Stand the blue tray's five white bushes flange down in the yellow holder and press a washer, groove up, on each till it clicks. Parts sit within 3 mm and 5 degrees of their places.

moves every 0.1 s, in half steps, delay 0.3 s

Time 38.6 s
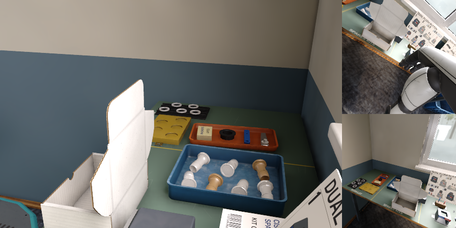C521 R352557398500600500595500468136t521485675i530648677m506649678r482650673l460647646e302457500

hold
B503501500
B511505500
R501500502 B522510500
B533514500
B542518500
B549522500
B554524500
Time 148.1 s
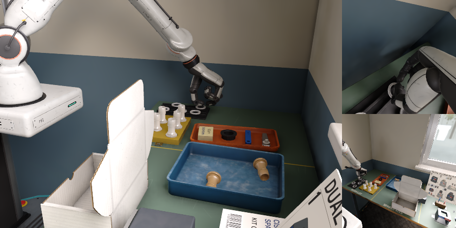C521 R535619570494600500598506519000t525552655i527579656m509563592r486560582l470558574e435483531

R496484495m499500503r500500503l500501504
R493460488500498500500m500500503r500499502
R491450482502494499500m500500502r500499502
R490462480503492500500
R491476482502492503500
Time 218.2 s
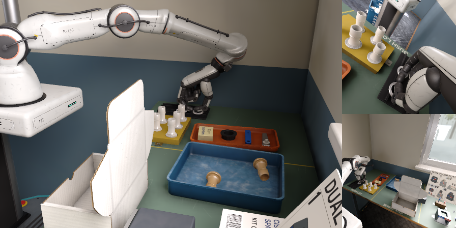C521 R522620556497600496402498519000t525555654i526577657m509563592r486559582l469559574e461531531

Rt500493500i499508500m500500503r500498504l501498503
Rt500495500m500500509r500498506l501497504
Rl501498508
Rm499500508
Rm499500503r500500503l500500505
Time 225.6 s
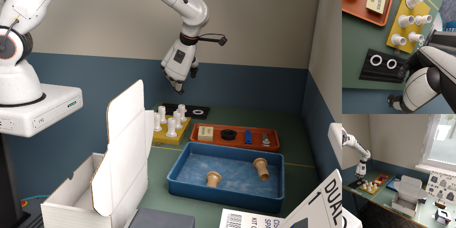C521 R516592564515563576447570452035t522527677i522605678m509562606r486557594l469556584e430476518

R489504509509452473500t499499501i499504501m500500502r500500501
R489504509508452471500
R488504507508452471500t500498500
R488504507508452471500
R488504507508452471500
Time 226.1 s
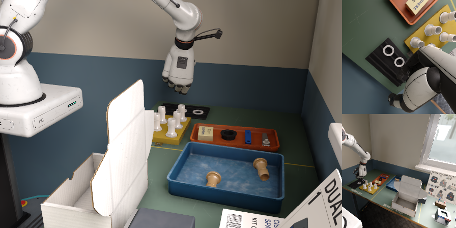C521 R513592566496554584487583446028t521532676i522600678m509561605r486557593l470556584e427474517

R489506506508452471500
R490506503508452471500
R488506501506452472500
R488506501505454471500
R488506501507454469500
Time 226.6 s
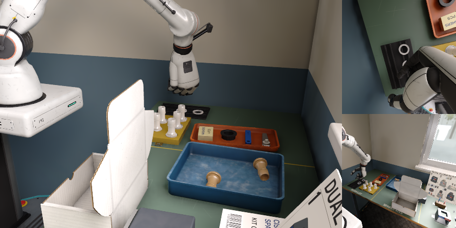C521 R508594569469552579537583459031t521530677i521603678m509562606r486557594l470556584e427473516

R490508500505452471500
R492508499505452471500
R492508499505452471500
R492508496504452469500
R493508495505454468500
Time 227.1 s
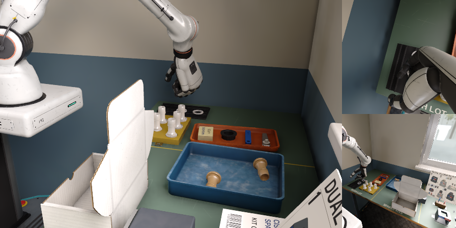C521 R505597568451560563571570489031t521530677i521603678m509562606r486557594l470556584e428474516

R495510497505454468500
R496510495504454469500
R496510495504454469500
R497510492504454469500
R498510491502454468500
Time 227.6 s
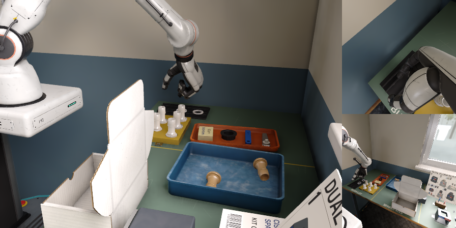C521 R504601567446573541584546528031t521530677i521603678m509562606r486557594l470556584e430475516

R503510490502454468500
R505510491502454468500
R507510489504454466500
R509510488504454466500
R510510487502454468500
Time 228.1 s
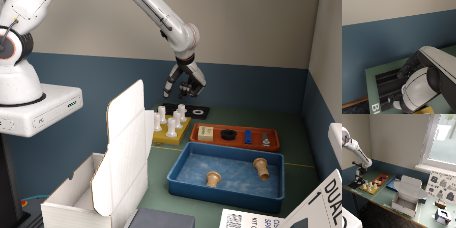C521 R504604564455586522575524561031t521530677i521603678m509562606r486557594l470556584e431477516

R512510486501456466500
R513512487502458468500
R514512489502464473500
R511508494500480484500
R502502499501494494500
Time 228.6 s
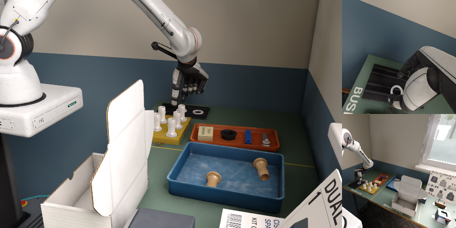C521 R509609560480598508542501591031t521530677i521603678m509562606r486557594l470556584e434479515

R497498500
hold
hold
hold
R497514500
R497530500
